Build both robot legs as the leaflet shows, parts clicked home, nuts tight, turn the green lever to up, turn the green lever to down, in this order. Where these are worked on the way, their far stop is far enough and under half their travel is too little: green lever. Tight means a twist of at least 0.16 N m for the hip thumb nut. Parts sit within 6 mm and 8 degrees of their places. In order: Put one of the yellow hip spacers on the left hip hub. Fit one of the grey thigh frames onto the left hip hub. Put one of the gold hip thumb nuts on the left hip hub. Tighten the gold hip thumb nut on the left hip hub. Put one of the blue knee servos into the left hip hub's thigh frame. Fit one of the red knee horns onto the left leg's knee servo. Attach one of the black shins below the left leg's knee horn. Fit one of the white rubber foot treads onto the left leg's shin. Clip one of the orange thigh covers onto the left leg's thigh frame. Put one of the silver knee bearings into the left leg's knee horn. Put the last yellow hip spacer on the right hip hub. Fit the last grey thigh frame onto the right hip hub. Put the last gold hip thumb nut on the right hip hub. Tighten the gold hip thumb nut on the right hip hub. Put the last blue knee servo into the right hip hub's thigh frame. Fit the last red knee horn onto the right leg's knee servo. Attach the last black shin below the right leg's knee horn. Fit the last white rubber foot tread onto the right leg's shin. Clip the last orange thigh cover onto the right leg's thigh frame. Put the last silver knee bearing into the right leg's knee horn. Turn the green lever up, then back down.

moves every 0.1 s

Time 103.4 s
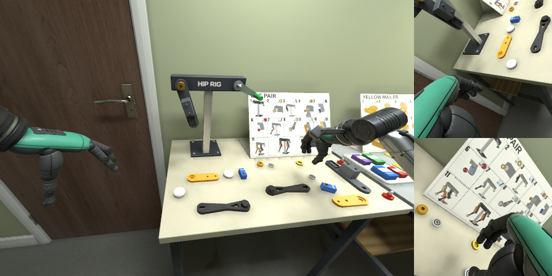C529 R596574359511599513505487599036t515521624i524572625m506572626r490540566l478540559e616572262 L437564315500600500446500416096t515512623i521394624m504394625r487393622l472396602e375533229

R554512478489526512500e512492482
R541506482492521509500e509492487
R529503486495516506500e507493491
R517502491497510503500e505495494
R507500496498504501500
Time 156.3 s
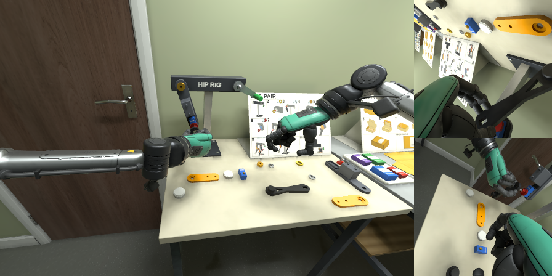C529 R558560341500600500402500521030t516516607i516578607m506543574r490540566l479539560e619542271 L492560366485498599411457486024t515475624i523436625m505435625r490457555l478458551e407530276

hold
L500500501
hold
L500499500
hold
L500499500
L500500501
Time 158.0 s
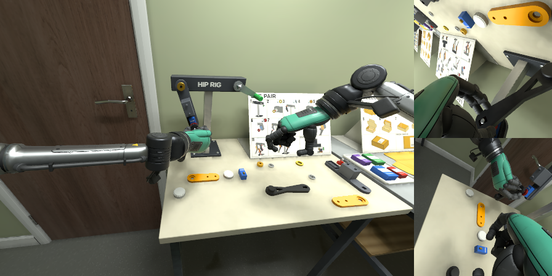C529 R558560341500600500402500521030t516516607i516578607m506543574r490540566l479539560e619542271 L491560372485499599411457486024t515475624i523436625m505435625r490457555l478458551e409530277

L499499505
L499499504
L499499504
L499499504t502469489i498517494m501515494
L499499505
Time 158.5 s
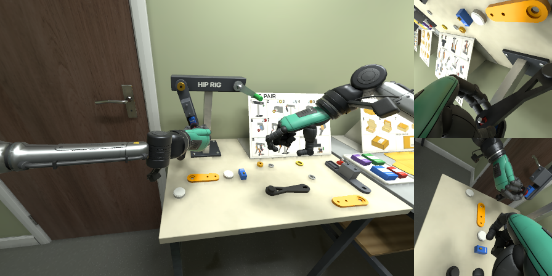C529 R558560341500600500402500521030t516516607i516578607m506543574r490540566l479539560e619542271 L491560374485499599411457486024t515475624i524436625m506435625r490457555l478458551e410530278

L498499506
L500500500
hold
hold
hold
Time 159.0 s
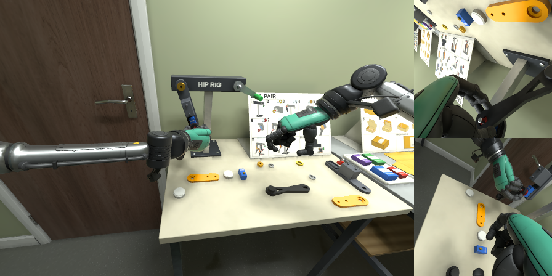C529 R558560341500600500402500521030t516516607i516578607m506543574r490540566l479539560e619542271 L491560374485499599411457486024t515475624i524437625m507435625r490457555l478458551e410530278

hold
hold
L499499501501500499500
L499499502501500498500
L499499504
L499499506
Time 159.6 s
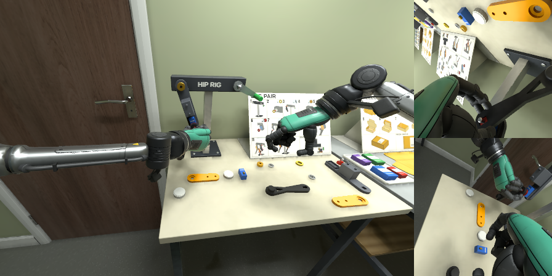C529 R558560341500600500402500521030t516516607i516578607m506543574r490540566l479539560e619542271 L491560374486498599410459486024t515475624i524437625m508435625r490457555l478458551e410532278

L498499508
L498499509t504469489
L498499509
hold
hold
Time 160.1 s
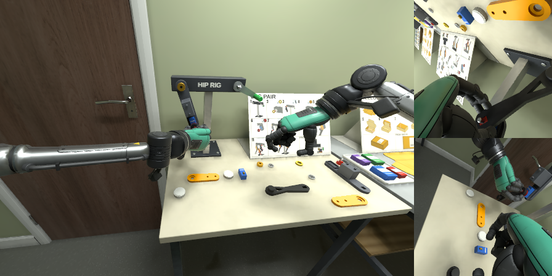C529 R558560341500600500402500521030t516516607i516578607m506543574r490540566l479539560e619542271 L491560375486498599410459486024t515475624i525437625m508435625r490457555l478458551e410532278

L498499506t501483496i498508498m499507498
L498499504t500499500i500500501m500501500
L499499502t500501500i500499500m500499500
L499499499t500501500i500499500m500499500
L500500496t500501500i500498499m500498500
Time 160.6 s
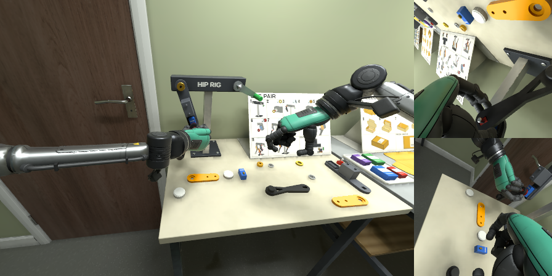C529 R558560341500600500402500521030t516516607i516578607m506543574r490540566l479539560e619542271 L491560374485498599410458486029t515478625i525435626m508433625r490457555l478458551e409532278

L501500491t500502500i500498500m500498500
L502501479498500498500t500507500i500490500m500492500r500502504l500501503
L503502466493500495500t500510499i500486500m499487500
L501505459485499488500t500507500i499488500m499490500r500502507l501502506
L499507459477498482500i499494500l501501503e482490485
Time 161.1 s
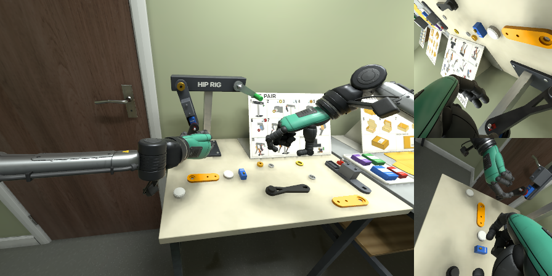C529 R558560341500600500402500521030t516516607i516578607m506543574r490540566l479539560e619542271 L492562361485510598407466490050t515486624i524421625m507421625r490459560l478460554e404531274

L496510466473496479500r500500503l500500503
L494512474472494479500r500500502l500500502
L493514481472492480500r500500502
L492514487472490481500r500500502
L491515491472488482500r500500502l500500501
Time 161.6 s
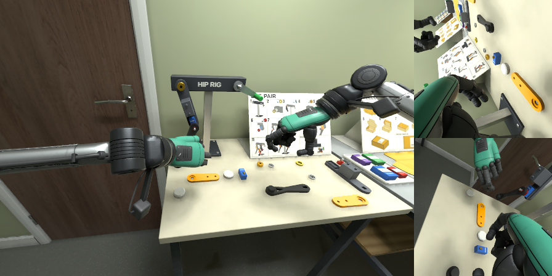C529 R558560341500600500402500521030t516516607i516578607m506543574r490540566l479539560e619542271 L489570347488562578401498487052t515487625i524420626m507420625r490459565l478460558e397529268

L491516493472487483500
L490518496472486485500e500501500
L490518498472485487500
L490519500472484489500l501501501
L491521502472484490500
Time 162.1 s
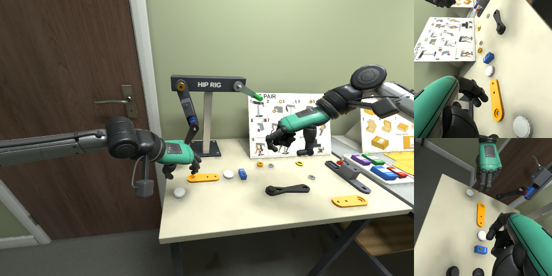C529 R558560341500600500402500521030t516516607i516578607m506543574r490540566l479539560e619542271 L484582343494594533410510457052t515487625i524420626m507420625r490460566l478460559e397532268

L493520503475485493500
L494518502480487495500
L496515501487492497500
L498511501494496499500
L499506500
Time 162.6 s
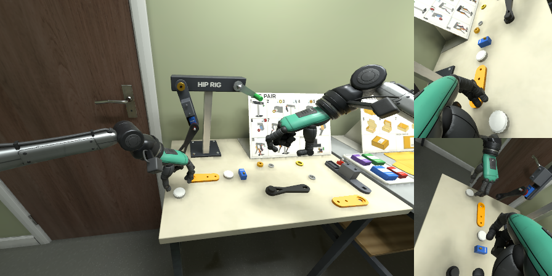C529 R558560341500600500402500521030t516516607i516578607m506543574r490540566l479539560e619542271 L481591343500600501421500439052t515487625i524420626m507420625r490460566l479461560e401536272

hold
hold
L500499500
L500500500e501496501
L500506500499500500500
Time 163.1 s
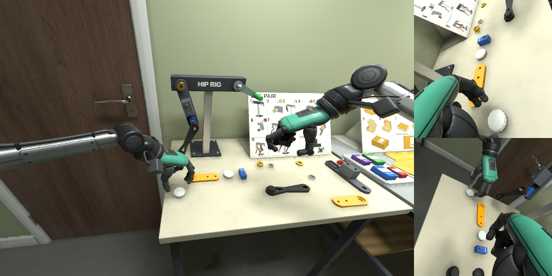C529 R558560340500600500402500521030t516516607i516578607m506543574r490540566l479539560e619542271 L481592343499600501421500439052t515487625i524420626m507420625r490460566l479461560e401536272

L501512499
L501514499
L500514499
hold
L500502500
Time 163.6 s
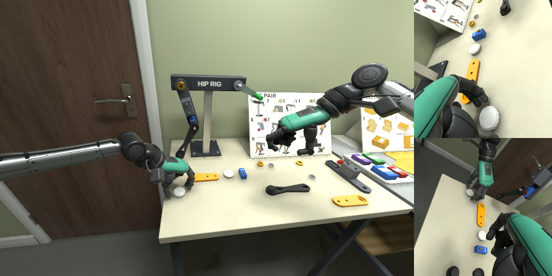C529 R558560340500600500402500521030t516516607i516578607m506543574r490540566l479539560e619542271 L481598342500600500421500439052t515487625i524420626m507420625r490460566l479461560e401538272

hold
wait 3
L500502500
L500504500
L500505499
L500505499
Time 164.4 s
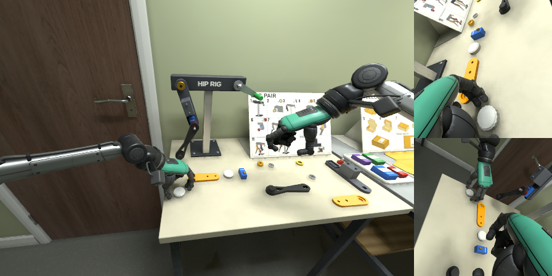C529 R558560340500600500402500521030t516516607i516578607m506543574r490540566l479539560e619542271 L481599342500600500421500439052t515487625i524420626m507420625r490460566l479461560e401539272

L500500500
hold
hold
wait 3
Li500501499
L499499499t500495500i500505500m500505500
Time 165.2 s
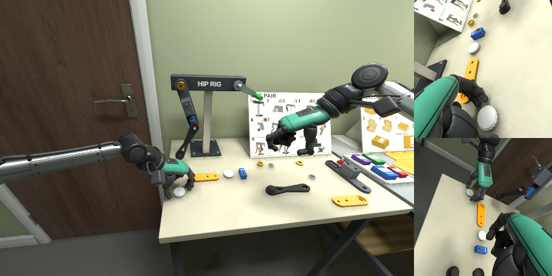C529 R558560340500600500402500521030t516516607i516578607m506543574r490540566l479539560e619542271 L481599342500600500421500439052t515487625i524421625m507420625r490460566l479461560e401539272

hold
L500499500t500495499i500505500m500505500
Lt500495500i500505500m500505500
Lt500496500i500505500m500505500
Lt500496500i500504500m500505500
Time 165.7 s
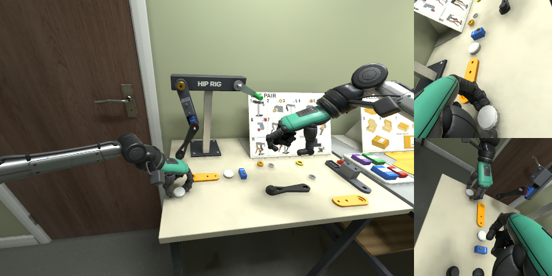C529 R558560340500600500402500521030t516516607i516578607m506543574r490540566l479539560e619542271 L481599342500600500421500439035t515479625i524429625m507429625r490460566l479461560e401539272

Lt500496500i500505500m500505500
Lt500499500i500505500m500505500
Lt500498500i500501500m500501500
Lt501489498i499503499m499503499r500500498l500500499
Lt501480495i499506498m499506497r500500497l500500497
Lt502478494i499509497m499509496l501500497
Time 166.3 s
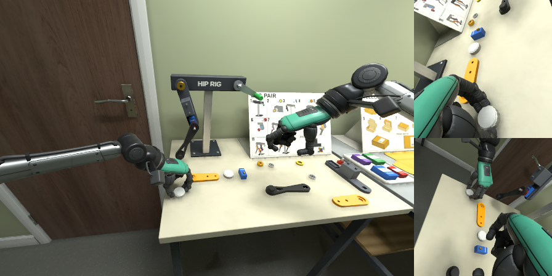C529 R558560340500600500402500521030t516516607i516578607m506543574r490540566l479539560e619542271 L481599342500600500421500439030t515476624i523431625m506432625r490460565l479461558e401539272

Li499510497r500500497
Lt501480494i499512497m500511496r500500497l501499497
Lt501481495m500510497
Lr500500497l500500498
Lr500500497l500500498
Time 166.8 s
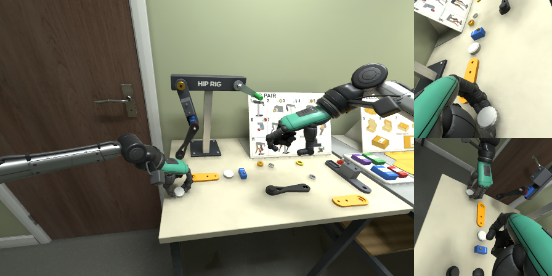C529 R558560340500600500402500521030t516516607i516578607m506543574r490540566l479539560e619542271 L481599342500600500421500439026t515474624i524433625m506434624r490460560l479460554e401539272

hold
hold
Lt501481495i499509498r500499498l500499498
hold
hold
Lr499499499l500499499
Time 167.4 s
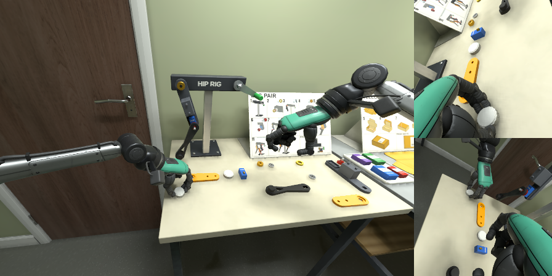C529 R558560340500600500402500521030t516516607i516578607m506543574r490540566l479539560e619542271 L481599342500600500421500439025t515474624i524433625m506434625r490459556l478459551e401539272

hold
hold
L499494505501501500500r500498499
L499488510504503501500
L499484514511509502500
L498481516519515504500
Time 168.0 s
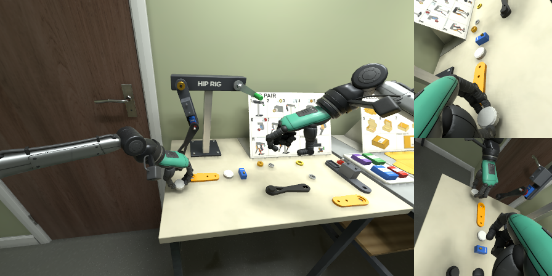C529 R558560340500600500402500521030t516516607i516578607m506543574r490540566l479539560e619542271 L481594348498599512415504447025t515474624i524433625m506434625r490457556l478458550e401538273

L497482515524519507500
L498484513526520509500e495496496
L499486512525519511500
L499488511525518513500
L499491509525517515500
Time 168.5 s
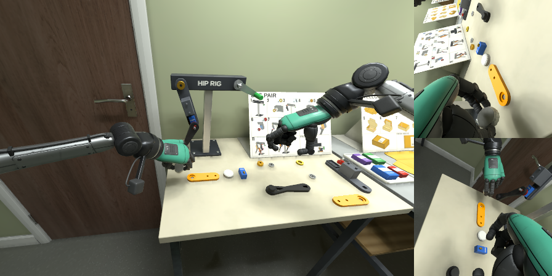C529 R558559340500600500402500521030t516516607i516578607m506543574r490540566l479539560e619542271 L480585356491581558401502483025t515474624i524433625m506434625r490457556l478458550e399537270

L499494507524516516500
L499495507524515517500
L499497506524513519500
L500499504524511521500
L500500504524510522500
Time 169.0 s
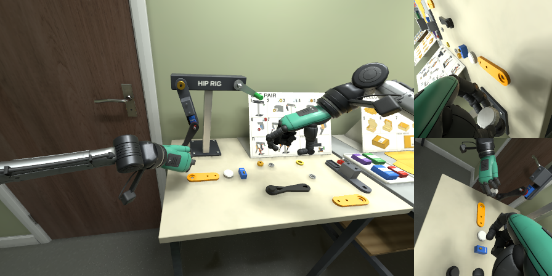C529 R558559340500600500402500521030t516516607i516578607m506543574r490540566l479539560e619542271 L479582361488543589405468502025t515474624i524433625m506434625r490457556l478458550e398537270

L500504502523508522500
L500506500523506522500
L501508498521503520500e503515502
L501509496517502517500
L501508495511501511500
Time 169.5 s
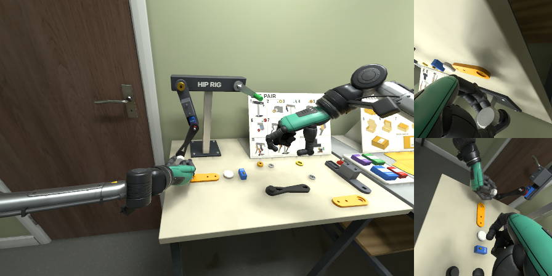C529 R558560341500600500402500521030t516516607i516578607m506543574r490540566l479539560e619542271 L479585361487504599423437492025t515474624i524433625m506434625r490457556l478458550e399544271

L501509494505500505500
hold
L500501499501500500500
hold
hold
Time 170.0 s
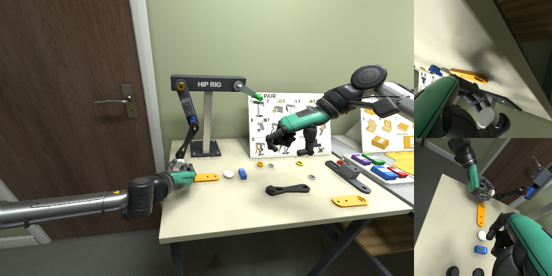C529 R558560340500600500402500521030t516516607i516578607m506543574r490540566l479539560e619542271 L480587360487500599424436490025t515474624i524433625m506434625r490457556l478458550e399547271

L498500506
L497501512500499500500
L498501512
L498500509
L499499505
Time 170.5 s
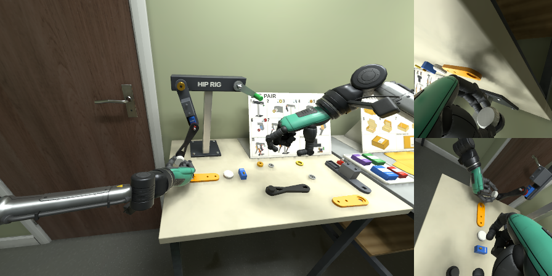C529 R558560340500600500402500521030t516516607i516578607m506543574r490540566l479539560e619542271 L478587365486500599424436489025t515474624i524433625m506434625r490457556l478458550e401547272

hold
hold
hold
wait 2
L500499501499499500500
L500499502
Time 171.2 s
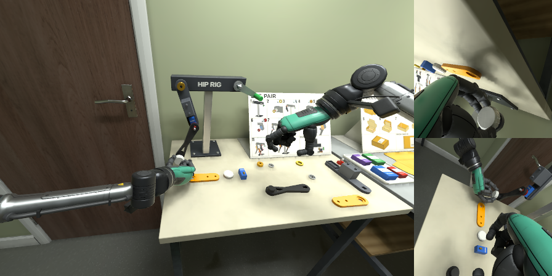C529 R558560340500600500402500521030t516516607i516578607m506543574r490540566l479539560e619542271 L478587365485501599424436489029t515477624i524432625m506433625r490457556l478458550e401547272

L500499503
L500500504
L500500504
L499500503
L499499503
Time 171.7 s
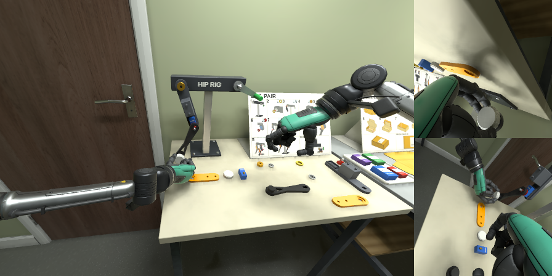C529 R558560341500600500402500521030t516516607i516578607m506543574r490540566l479539560e619542271 L478587367485501599424436489029t515477625i524432625m506433625r490457556l478458550e402547273

L499499504
L499499504
L499500504
L499500503
L499500503i498512497m500509497
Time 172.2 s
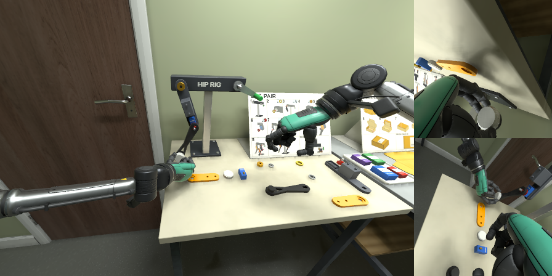C529 R558560340500600500402500521030t516516607i516578607m506543574r490540566l479539560e619542271 L478587369485501599424436489030t514477625i524432625m506433625r490457556l478458550e403546273

L499500503
L499500504
hold
hold
L498499504t503474492i498514496m500511496l500500501
L498499507t504461484i497521493m500518493r500500501
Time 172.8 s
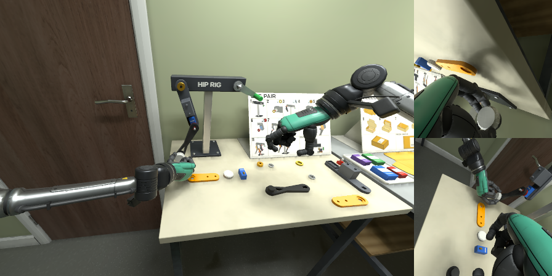C529 R558560341500600500402500521030t516516607i516578607m506543574r490540566l479539560e619542271 L478587370485501599424436489029t514477624i524432625m506433625r490457556l478458551e403547274

L498499508t505459483i497522492m499519492
L497499509t505458482i497523492m499520492
L497499510r500500499
L497499511
hold
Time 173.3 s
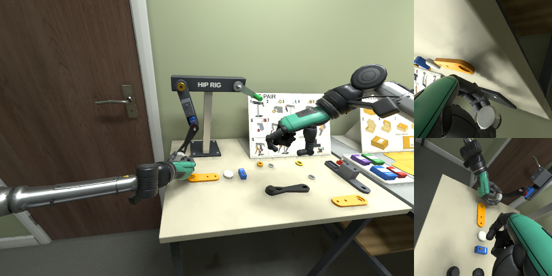C529 R558560341500600500402500521030t516516607i516578607m506543574r490540566l479539560e619542271 L478587372486501599424436490028t514476624i523432625m507433625r490457556l478458551e404547275

hold
hold
R493500505 L498499506t502477493i499512497m499511496
R484501508500501500500 L499500503t501500500i500501500m500501500
R470509514500507500500 L499500501t500501500i500499500m500499500
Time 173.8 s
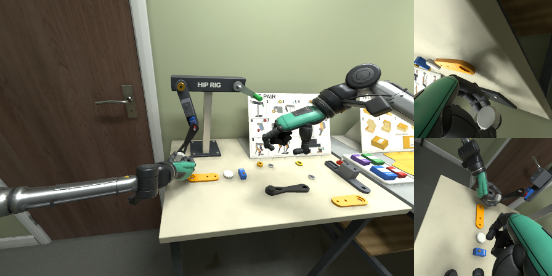C529 R554560342500600500402500522030t516516607i516578607m506543574r490540566l479539560e617543274 L478587371485501599424436490030t515477624i524432625m506433625r490457556l478458551e404547275

R458518519500514500500 L499500499t500501500i499498500m500498500
R451525520500524500500 L500500496499500500500i500497500m500497500
R448529520500532501500 L500500492t500501500i500497500m500497500
R449531519501537501500 L498498479496500500500t501507499i500492500m500492500r500502504l501502502
R450534518501539501500 L494495466492500499500t501511499i500490500m500489500r500501504l500501503
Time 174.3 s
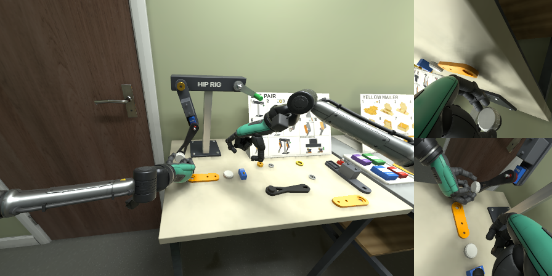C529 R529573352501600499424502565030t516516607i516578607m506543574r490540566l479539560e608547283 L478587366485504599424435491039t514481624i524426626m507428625r490457557l478459552e401546272

R451536518501540501500e468507527 L484484457486500498500t501507500i500493500m500492500r500502507l501502506e476469479
R454538517501540500500 L475475452480500498500t500502500
R463536514502536500500 L469469452478499498500r500500503l500500503
R473534510502530500500 L466466454477499497500t500499500r500500502l500500502
R485527506501518500500 L465464456476500497500r500500502
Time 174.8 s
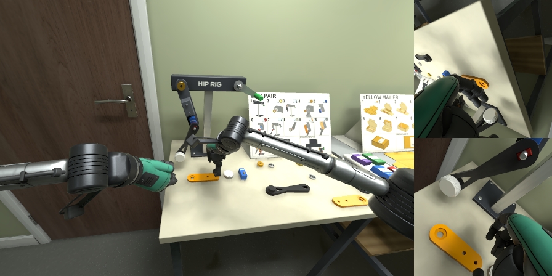C529 R508593360500600499481501598030t516516607i516578607m506543574r490540566l479539560e589552297 L465576341486537592421439512053t515487624i524419626m507420625r490459564l478461558e387527255

R494517503501508500500 L466465458476500497500
R499509500 L470469463477500497500r500500502l501500501
L475476470479500497500
L484487479485500498500
L491496488491500499500
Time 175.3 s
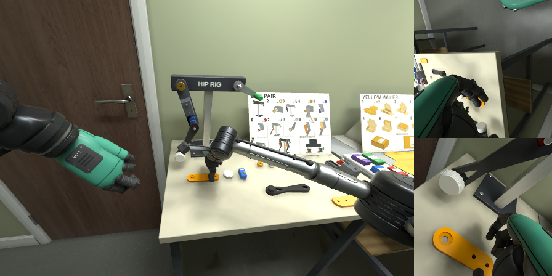C529 R506598361500600500488500599030t516516607i516578607m506543574r490540566l479539560e586555298 L450564322490569572419452534053t515487624i524419626m507420625r490459566l479461559e380525240

L496499494
hold
hold
hold
R502505499
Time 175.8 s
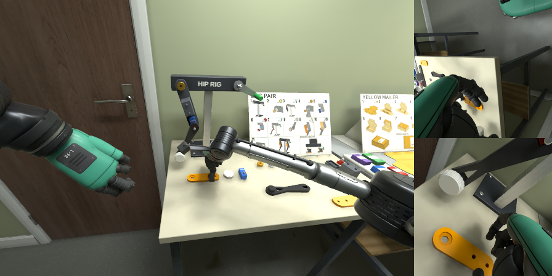C529 R506598361500600500488500599030t516516607i516578607m506543574r490540566l479539560e586555298 L449564321490571570419454535053t515487624i524419626m507420625r490459566l479461560e379525239

R504510498
R503512499
R501511500
R500507500
hold
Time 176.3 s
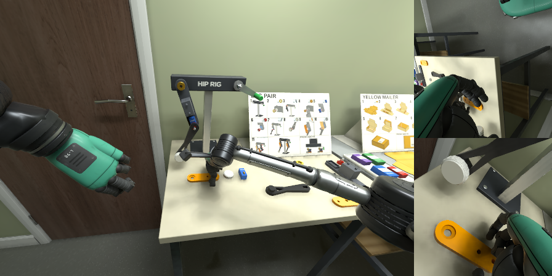C529 R507603361500600500488500599030t516516607i516578607m506543574r490540566l479539560e587557297 L449564321490571570419454535053t515487624i524419626m507420625r490459566l479461560e380525239

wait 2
R500501499
R500503499
R500505500e501498500
R500505500
R500504500
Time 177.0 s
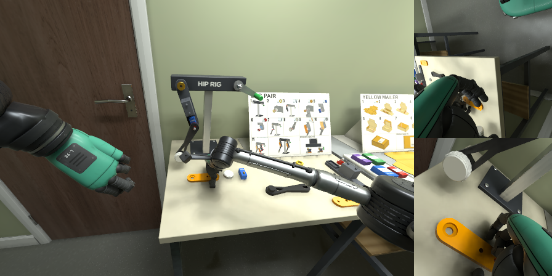C529 R507605361500600500488500599030t516516607i516578607m506543574r490540566l479539560e587557297 L449563321490571570419454535053t515487624i524419626m507420625r490459566l479461560e379525239

R500500500
hold
Rt500499500
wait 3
Rt500501500i500499500
Rt501505500i500495500
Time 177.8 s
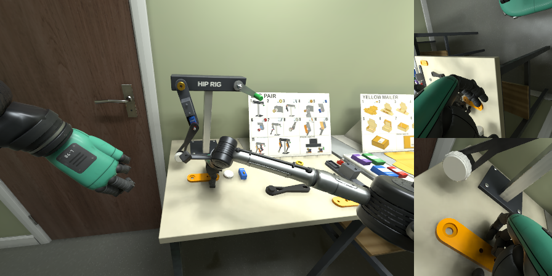C529 R507605361500600500488500599030t516516607i516578607m506543574r490540566l479539560e587557297 L449563321490571570419454535053t515487624i524419626m507420625r490459566l479461560e379525239

hold
Rt501505500i501495500
Ri500495500
Ri500495500
Ri500495500
